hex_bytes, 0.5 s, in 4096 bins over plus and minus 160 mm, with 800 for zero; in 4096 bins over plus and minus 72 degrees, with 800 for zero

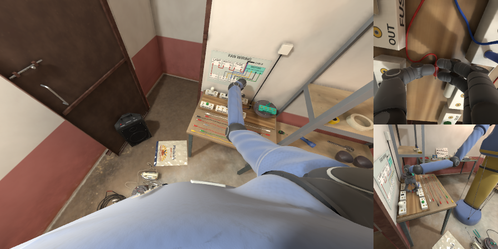R 416 931 811, -7 100 0, -22 -2 -98, 4, tips 0 -13 158, 15 11 160, -15 14 159. Base. Camera 1735, 0 85 53, 100 0 0

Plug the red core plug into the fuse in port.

7E7802709800800800FFF8008287ED8007D57ED8007EC7FA800800800
